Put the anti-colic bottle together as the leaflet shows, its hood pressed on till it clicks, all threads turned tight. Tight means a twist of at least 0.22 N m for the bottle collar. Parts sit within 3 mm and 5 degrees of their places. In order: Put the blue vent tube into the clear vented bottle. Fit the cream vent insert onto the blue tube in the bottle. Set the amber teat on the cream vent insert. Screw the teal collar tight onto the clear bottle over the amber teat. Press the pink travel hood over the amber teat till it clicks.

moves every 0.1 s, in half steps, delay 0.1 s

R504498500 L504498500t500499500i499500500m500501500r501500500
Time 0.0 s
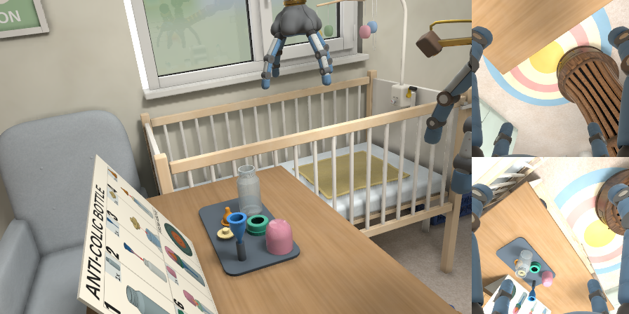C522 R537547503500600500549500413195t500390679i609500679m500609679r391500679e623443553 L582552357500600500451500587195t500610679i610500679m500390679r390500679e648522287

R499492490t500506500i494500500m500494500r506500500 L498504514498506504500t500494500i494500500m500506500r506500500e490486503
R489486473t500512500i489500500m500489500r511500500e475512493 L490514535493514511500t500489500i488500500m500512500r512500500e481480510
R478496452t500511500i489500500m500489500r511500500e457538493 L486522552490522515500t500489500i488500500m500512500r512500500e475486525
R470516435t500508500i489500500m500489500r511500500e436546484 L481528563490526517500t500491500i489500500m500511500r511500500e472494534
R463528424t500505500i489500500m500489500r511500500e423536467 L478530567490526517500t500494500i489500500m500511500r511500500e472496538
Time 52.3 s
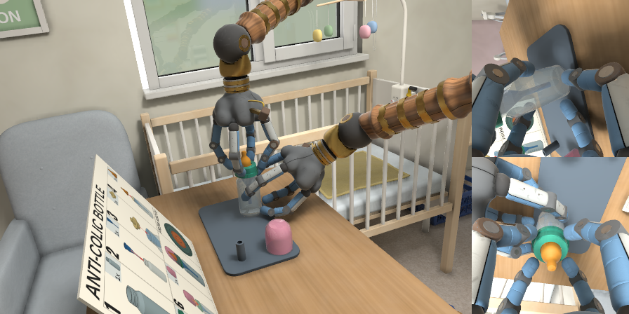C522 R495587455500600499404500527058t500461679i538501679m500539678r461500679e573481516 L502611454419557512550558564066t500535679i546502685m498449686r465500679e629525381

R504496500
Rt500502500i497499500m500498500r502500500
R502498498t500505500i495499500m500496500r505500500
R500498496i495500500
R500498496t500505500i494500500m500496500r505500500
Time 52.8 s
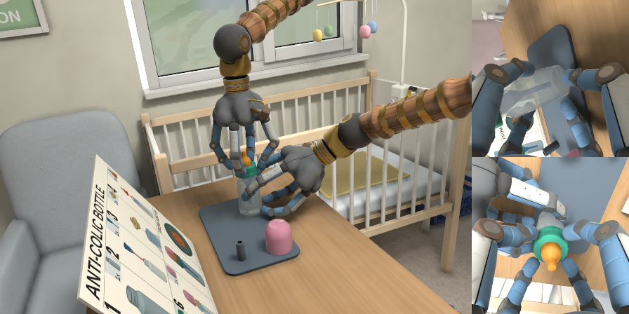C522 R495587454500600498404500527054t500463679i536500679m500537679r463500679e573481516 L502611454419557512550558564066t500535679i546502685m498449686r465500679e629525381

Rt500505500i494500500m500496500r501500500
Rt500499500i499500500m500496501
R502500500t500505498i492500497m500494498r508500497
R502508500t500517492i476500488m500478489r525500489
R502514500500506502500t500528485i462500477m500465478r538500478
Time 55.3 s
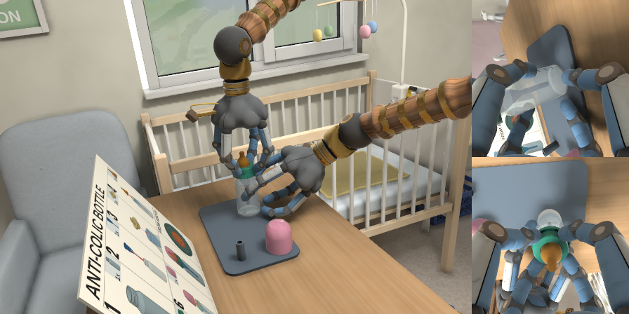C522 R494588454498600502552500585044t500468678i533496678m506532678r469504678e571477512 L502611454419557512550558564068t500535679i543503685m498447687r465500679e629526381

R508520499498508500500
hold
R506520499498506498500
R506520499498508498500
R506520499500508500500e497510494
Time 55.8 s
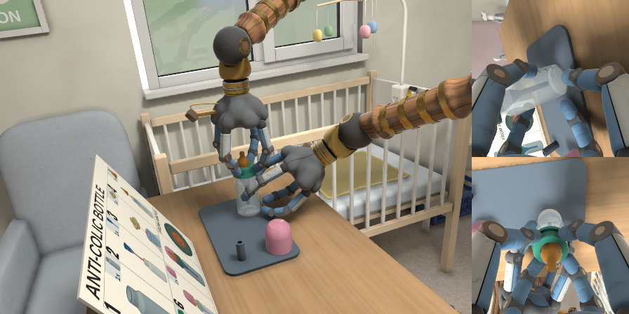C522 R494588454498600502556500583044t500468678i533496678m506532678r469504678e571477513 L502611454419557512550558564068t500535679i542503684m499447687r465500679e629526381

R508520499498506500500e498508496
R506518499498506500500e495512495
R506518499498508500500e498516498
R506518499498508500500e498516498
Re495512495
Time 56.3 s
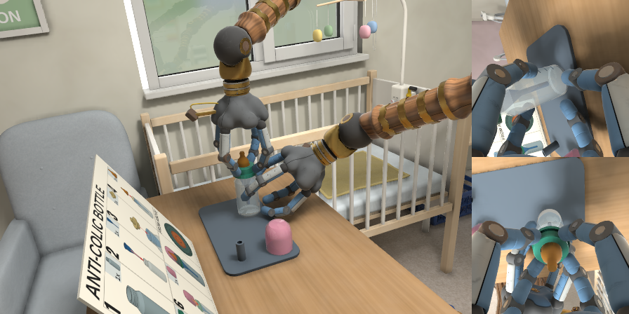C522 R494588454498600502559500581044t500468678i533496678m507532677r469505678e571476512 L502611454419557512550558564068t500535679i542504684m499447687r465500679e629526381

R508520497498506498500e495506491
R511524493e489492479
R515528490498504496500e486482469
R515530490498504496500e486482467
R515530492498506496500e488484469
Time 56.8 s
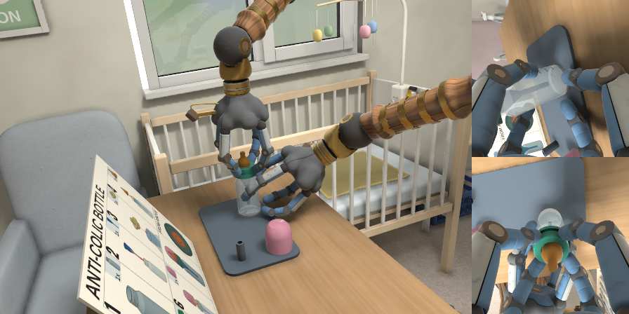C522 R494588454499600502561499579044t500469678i534496679m508532677r470505677e569469508 L503611454419557512550558564068t500535679i541504684m498447687r465500679e629526381

R513528492498506496500e488486467
R510526497498506498500e490482467
R506524501496508500500e490482467
R502520504496510500500e493486473
R502518504498508500500e492500481
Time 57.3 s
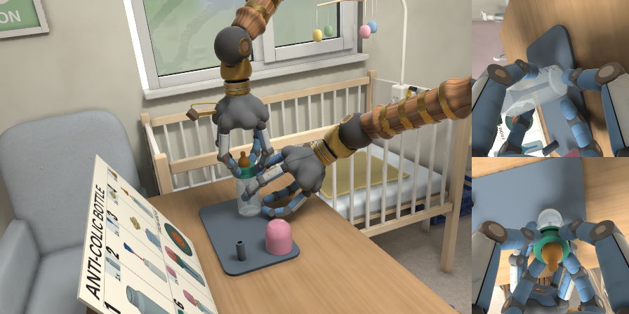C522 R494588454498600502565500576044t500469678i534495679m509532677r470506677e568458499 L503611454419557512550558564068t500535679i541504684m498447687r465500679e629526381

R502518502498508500500e492508487
hold
R504518502498506500500
R506518501498506500500
R506518501498506500500
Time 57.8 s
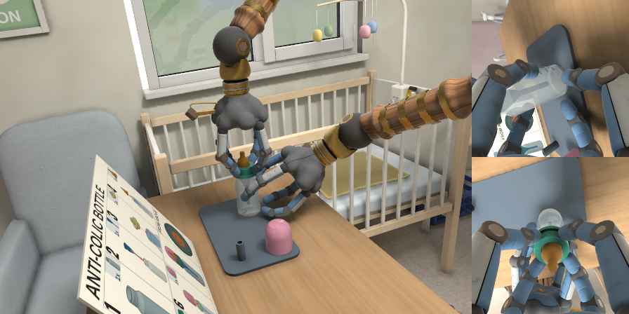C522 R494588454499600502568500573044t500469678i534496679m508532677r470505677e567455495 L502611454419557512551558564069t500535679i540504684m499447687r465500679e629526381

R504518502498508500500e493514493
Re492510487
hold
R506518501500504500500
hold
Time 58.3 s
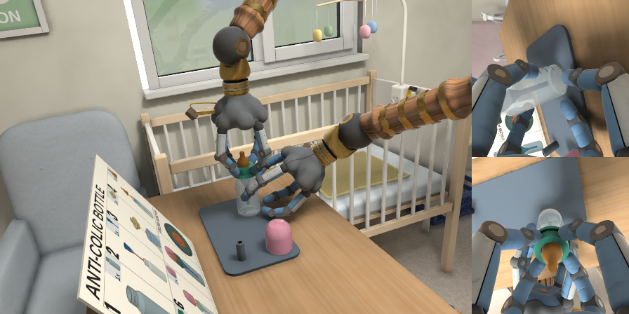C522 R494588454499600502570499572044t500469678i534495679m508532677r470506677e567453493 L502611454419557512551558564069t500535679i540504684m499447687r465500679e629526381

hold
Li514500500m500495500
Li510498498m500491497
Li510497498m501491497
Li511498498m501491497
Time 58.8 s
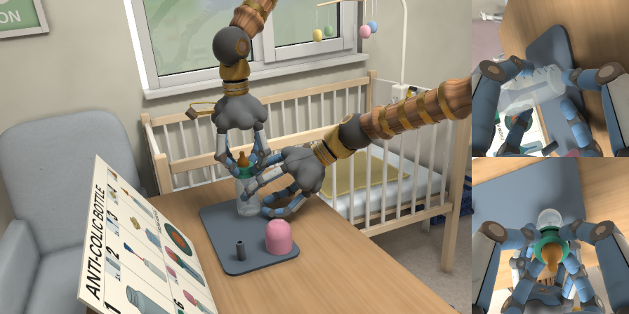C522 R494588454499600502570499571044t500469678i534496679m507532678r470505677e567453493 L503612454419558512550558564074t500535679i549503683m499442686r465500679e629526381

Li512499498m501497497
Li510499498m500499497
Lm500500497
Li502499499m500501497
Li501499499
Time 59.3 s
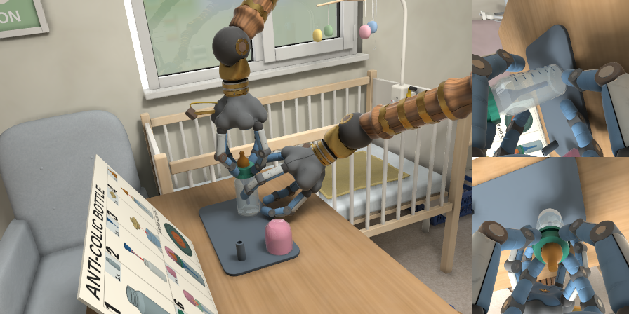C522 R494588454499600502571499571044t500469678i533496679m507532678r470505677e567453493 L502612454419558511550558564078t500535679i562501680m500437680r465500679e629526382

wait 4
L502500498
hold
hold
hold
R506510501t500515493i476502489m496479490r521498490 L523492493
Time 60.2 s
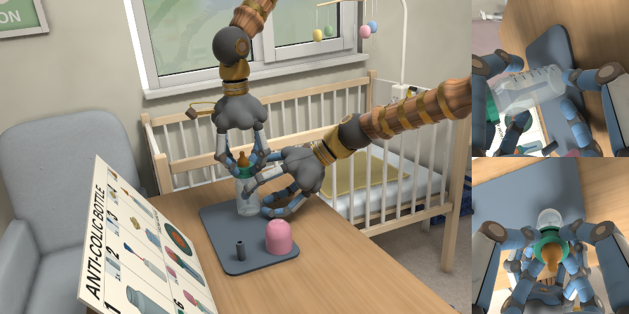C522 R494588454499600502571499571044t500469678i533497679m507532678r470504678e567453493 L502612454419558511550558564077t500535679i562500679m500438679r465500679e629526382

R506500499498500500500t500501500i499500500m500499500r501500500 L547486488
R508498499t500499500i501500500m500501500r499500500 L561478485e479486426
Rt500499500i501500500m500501500r498500500 L573472485e483484428
R506500499500502502500t500499499i501500499m500502499r498500499 L583466486e488486431
Rt500498500i502500500m500502500r498500500 L591466487e492488434
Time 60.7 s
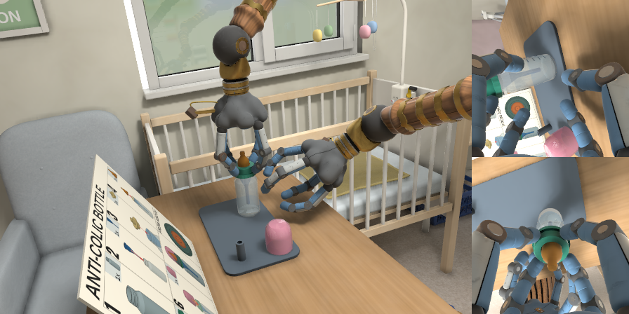C522 R494588454499600501571500571048t500466678i536497679m507534678r468504678e568452494 L517607451419557512550558564077t500535679i562500679m500438679r465500679e625523364

R504498500t500490500i509501500m497510501r490498501 L593462487e493488442
R504494500t500488501i511503500m495511501r488497501 L585466488500498500500e496490454
R504484500t500492501i508503500m495508501r490497501e499512508 L571472489e500494468
R504466500500496500500i503502500m496504500e505510524 L557478491e499496478
R504444500500492500500r498499500e510508535 L542482495
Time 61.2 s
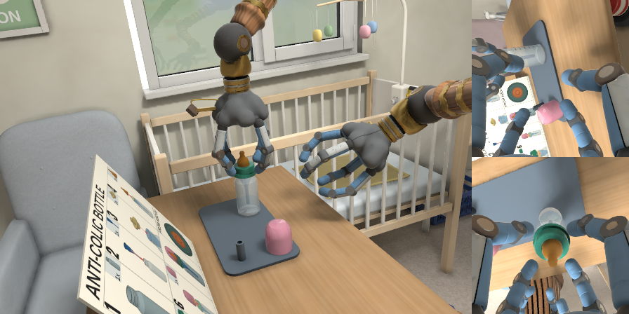C522 R494586454498600502571500571070t500455679i546499679m502545679r456501679e568452495 L539598448419557512550558565077t500535679i562500679m500438679r465500679e623520347

R504422498500490498500r499499500e517498536 L522490497
R508426485500488498500r499499500e514500529
R518470453500488500500e496510498
R527518426500488500500e479508458
R530546418500488498500e472506433
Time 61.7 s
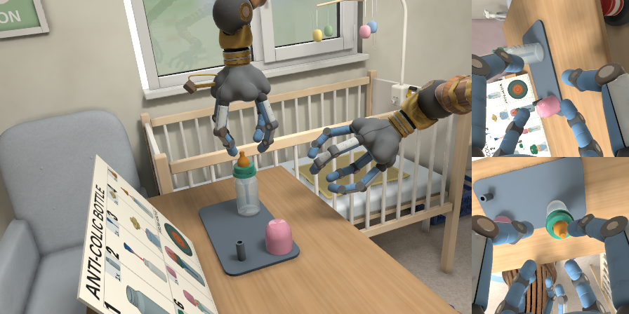C522 R497573447498600501563500578071t500455679i546500679m500546679r455500679e572450502 L543597447419557511550558565077t500535679i562500679m500438679r465500679e623519344

R531554420500488498500e471510427 L502498498
R531556424500486500500e473516429
R531554428498486500500e473522429
R530552432498488500500e478522432
R524548437500490502500e480526438
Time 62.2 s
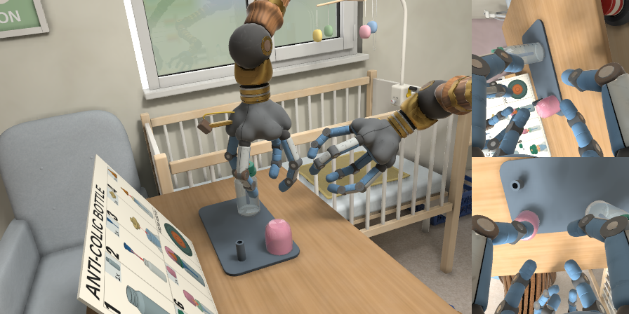C522 R505588426500600501553500585071t500455679i546500679m500546679r454500679e565451483 L543597447419558511550558565077t500535679i562500679m500438679r465500679e623519345

R521542445500492500500e482534448
R517538460500492500500e485536463
R511532476498494500500e489532477
R509524489498496500500e492526487
R505510495e493522493
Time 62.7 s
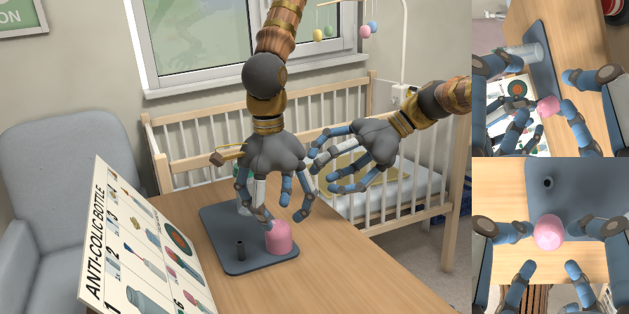C522 R509600415500600500546500589071t500455679i546500679m500546679r454500679e561456471 L543597447419558511550558565077t500535679i562500679m500438679r465500679e623519345

Re496516500
hold
hold
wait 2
R502500500
hold
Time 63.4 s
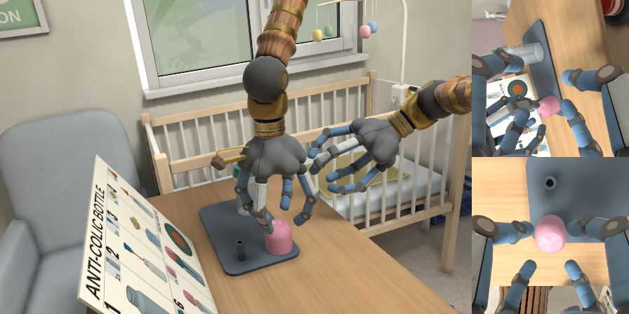C522 R509601414500600500546500589071t500455679i546500679m500546679r454500679e561458470 L543597447419557511550558565077t500535679i562500679m500438679r465500679e623519345

R502500500
hold
hold
R504522500t500502500i499500500r501500500
R504546502t500506500i495500500m500496500r505500500
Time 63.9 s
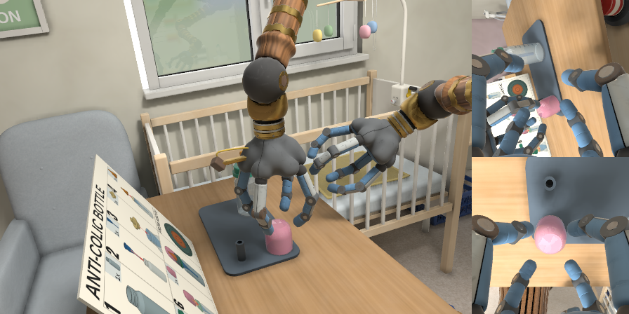C522 R509602415500600500546500589071t500455679i546500679m500546679r454500679e561458470 L543597447419557511550558565077t500535679i562500679m500438679r465500679e623519345

R502546502
R502530500t500506500i495500500m500496500r505500500
R504514500t500506500i495500500m500496500r505500500
Rt500506500i495500500m500496500r505500500
Rt500506500i495500500m500496500r505500500
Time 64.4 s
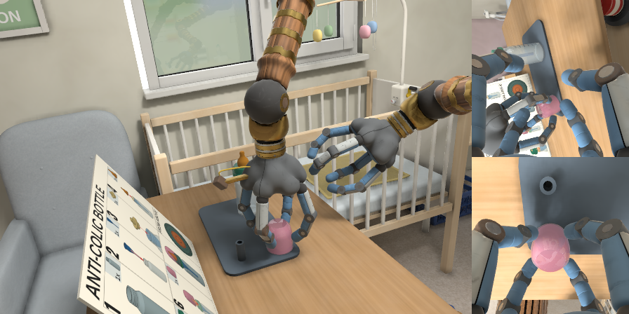C522 R509611415500600500546500589057t500464679i539500679m500540679r461500679e559466469 L543597447419558511550558565077t500535679i562500679m500438679r465500679e623519345

Rt500501500i495500500m500499500r506500500
Ri498500500m499500500r500500499
Rt500505498i495500498m499495498r505500498
Rt500507497i494500497m500493497r507500497
Rt500506498
R504494500t500508497i491500497m500489497r511499496
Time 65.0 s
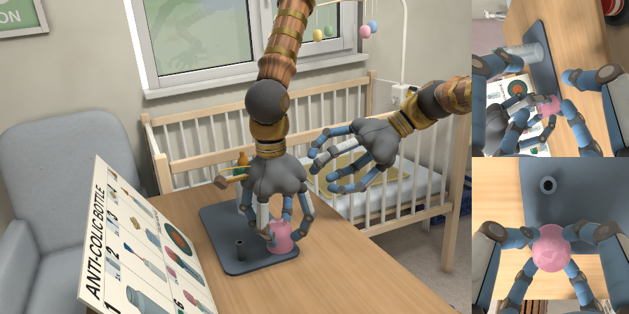C522 R509611415500600500546500589053t500467679i536500679m500539679r463500679e559466469 L543597447419557511550558565077t500535679i562500679m500438679r465500679e623519345

R502472500t500516492i478500490m500477490r524499489
R500448504t500526486i464500480m500463481r537499479
R497426512500498500500t500530483i460500476m500458476r542500475e510472535
R496412521i460500476e513480559
R490408535500498500500e516480565
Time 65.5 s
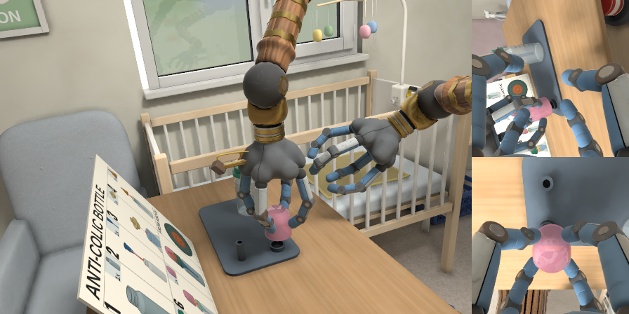C522 R508601416499600500545500589050t500468678i534500678m500538678r465501678e561459474 L543597447419557511550558565077t500535679i562500679m500438679r465500679e623519345

R484412548e516490569
R479420557500498498500
R477428563
R476434569500498500500e518494552
R475438574e519506558
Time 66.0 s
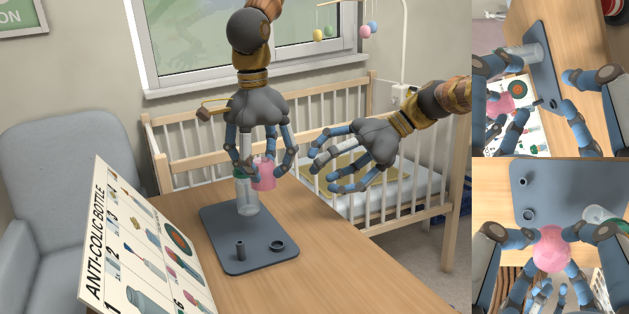C522 R503578430500600500544500590050t500469678i535500678m501538678r465501678e567451492 L543597447419557511550558565077t500535679i562500679m500438679r465500679e623519345

R475444572
R474450568502498500500
R479466559
R484484548
R491504529500500500500
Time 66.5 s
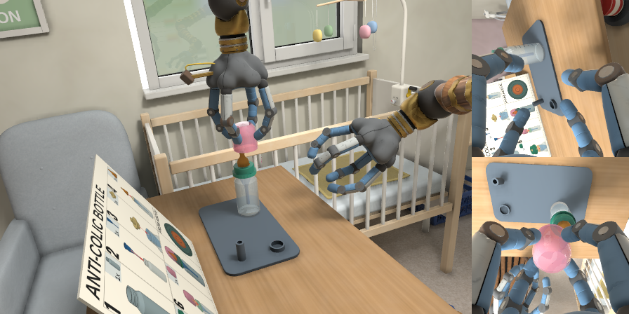C522 R495564449499600500542500591050t500469678i535500678m501538678r465501678e573449505 L543597447419557511550558565077t500535679i562500679m500438679r465500679e623519345

R496518515
R500514504
hold
hold
R504496500
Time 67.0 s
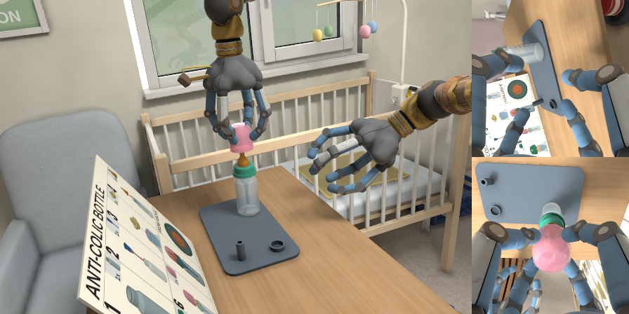C522 R493567454500600500542500591050t500469678i535500678m501538678r465501678e573452507 L543597447419558511550558565077t500535679i562500679m500438679r465500679e623519344

R504500502
R502516502e491518493
R502532502e487526490
R504538500e485532490
R504536500e487534494
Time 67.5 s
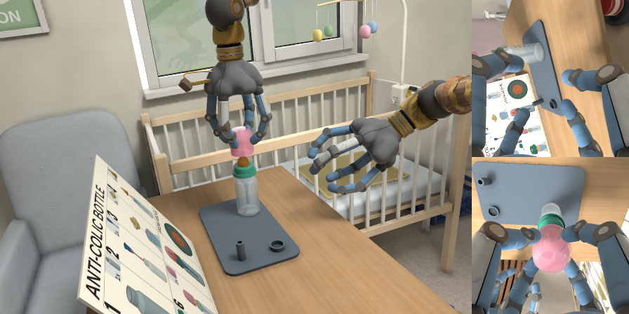C522 R493571454500600500542500591050t500469678i535500678m501538678r465501678e572454506 L543597447419557511550558565077t500535679i562500679m500438679r465500679e623519345

R504526500e489530495
R504518500500500500500e491522493
R504512500
R504510500
R502512500
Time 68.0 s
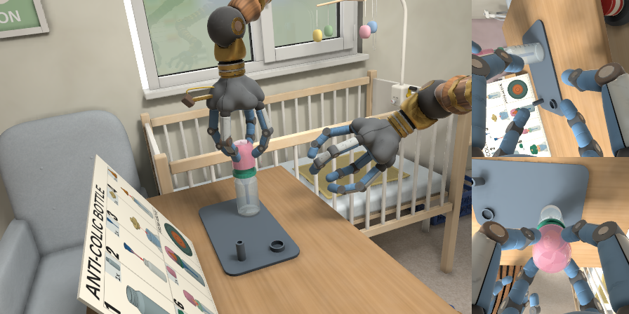C522 R493579454500600500542500591050t500469678i535500678m501538678r465501678e571459506 L543597447419557511550558565077t500535679i562500679m500438679r465500679e623519345

R504520500
R504530500t500527485m499459476r541499475
R504538500t500528484
R504544501
R504548501
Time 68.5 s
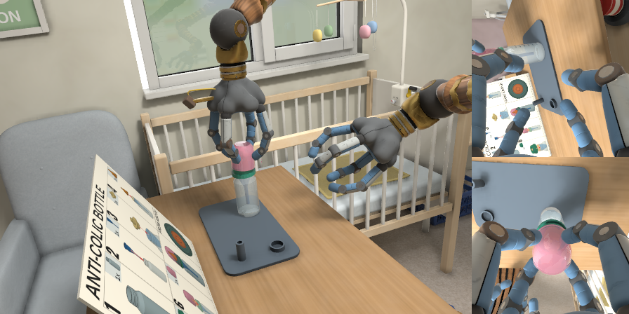C522 R493580454498600500542501591049t500470677i533502676m499539678r464501679e570460506 L543596447419557511550558565077t500535679i562500679m500438679r465500679e623519345

R502534500500500496500
R508530501
R508516501
R508502501e498500496
R508500501
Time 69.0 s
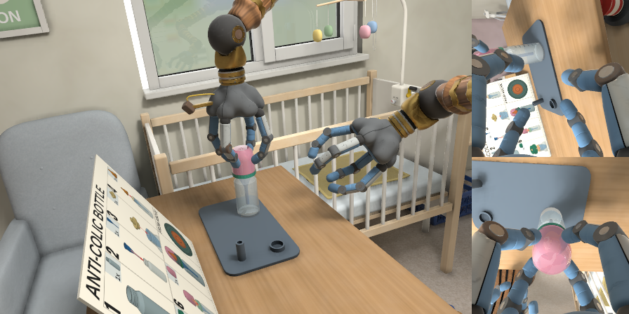C522 R493582454500600500542500591049t500469678i534501677m499538677r465500678e570463505 L543597447419557511550558565077t500535679i562500679m500438679r465500679e623519345

hold
hold
hold
hold
hold
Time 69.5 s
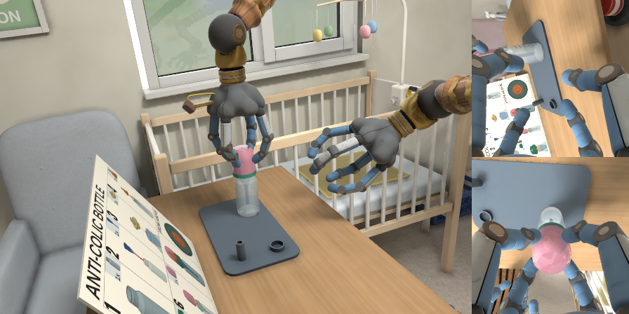C522 R493582454500600500542500591050t500469678i534501677m499538677r465500678e570461506 L543597447419557511550558565077t500535679i562500679m500438679r465500679e623519345

R504500500t500522489i470499484m501468485r532500484
R504498500500498500500t500508497i489500496m500488496r512500496
Rt500499500i500500501m499500500r500500501
R504500502500500500500i501500500m500501500r499500500
Rt500499499i501500499m500501499r499500499
R506500499t500499499i501500499m500501499r499500499
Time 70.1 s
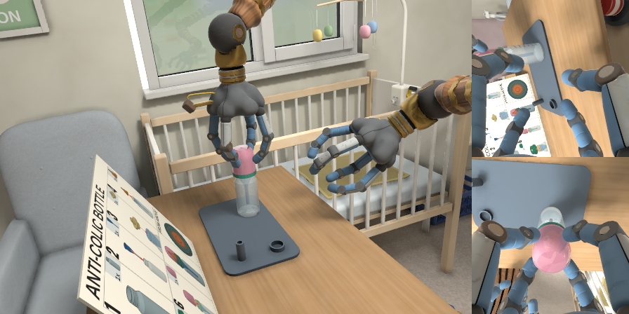C522 R493582454500600500541500591054t500466679i536501678m499540678r462500679e570461506 L543597447419557511550558565077t500535679i562500679m500438679r465500679e623519345

R506496499t500493500i505500500m500505500r495500500
R504490500t500485501i512500501m500512501r489500500
R502468500t500488501m501510501r491500500
R504444500i506499501m501505501
R508422497t500499500m501499500r499500500e510462499
